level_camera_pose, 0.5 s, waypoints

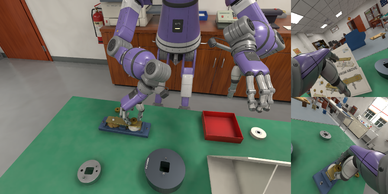R -70 470 417, 0 100 0, -97 0 -23, 23, tips 15 27 125, 24 65 126, 7 64 126, -10 40 66. L 258 307 333, -8 90 -42, -2 42 91, 96, tips 15 12 123, 21 -106 124, 4 -106 125, -13 -107 122. Base. Camera 534, -3 65 76, 100 5 0
R482618354500600500403500477023t500500500i500500500m500500500r500500500 L565577333492590458498542591096t500500500i500500500m500500500r500500500 B500500500

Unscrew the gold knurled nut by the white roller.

R482618354500600500427500432005t500514497i499492498m499493496r500500495
